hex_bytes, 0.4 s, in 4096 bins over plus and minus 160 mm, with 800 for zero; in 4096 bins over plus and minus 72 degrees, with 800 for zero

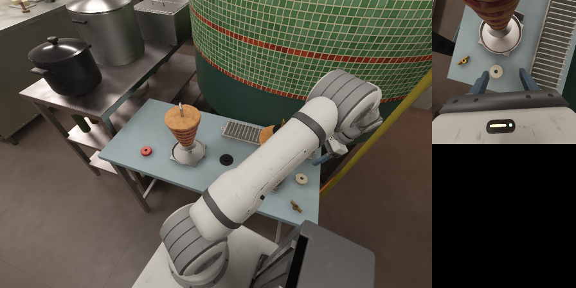R 392 662 488, -45 89 1, 1 0 100, 68. Base. Head -61 50. Camera 1587, 0 77 64, 100 0 0

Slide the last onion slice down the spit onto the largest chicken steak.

682677B6B7FE7967FF622800800800800800
